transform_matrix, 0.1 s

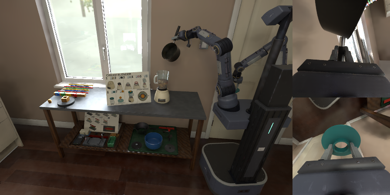R 342 -34 149, 23 -12 -97, 46 89 0, 55. L 462 540 572, 67 67 -33, -57 74 36, 19. Base. Camera -1026 864 811, 88 -5 -48, -6 -100 0
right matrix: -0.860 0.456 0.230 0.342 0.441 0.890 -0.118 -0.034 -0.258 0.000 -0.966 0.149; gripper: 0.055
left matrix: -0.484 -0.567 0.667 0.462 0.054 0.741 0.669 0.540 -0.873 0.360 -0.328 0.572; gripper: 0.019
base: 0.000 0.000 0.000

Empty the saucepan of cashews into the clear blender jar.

right matrix: -0.860 0.456 0.230 0.342 0.440 0.890 -0.118 -0.034 -0.259 0.000 -0.966 0.149; gripper: 0.045
left matrix: -0.523 -0.575 0.629 0.444 0.063 0.710 0.701 0.518 -0.850 0.406 -0.335 0.565; gripper: 0.000
